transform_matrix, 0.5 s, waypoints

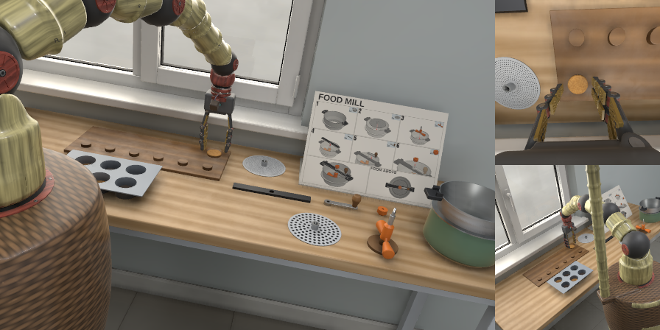R 819 161 49, -1 0 -100, -47 89 0, 63. Base. Camera -222 -603 668, 76 46 -47, 57 -81 13
matrix: -0.885 -0.465 -0.007 0.819 -0.465 0.885 -0.004 0.161 0.009 0.000 -1.000 0.049; gripper: 0.063
base: 0.000 0.000 0.000

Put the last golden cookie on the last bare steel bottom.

matrix: -0.885 -0.465 -0.009 0.819 -0.465 0.885 -0.001 0.161 0.009 0.003 -1.000 0.031
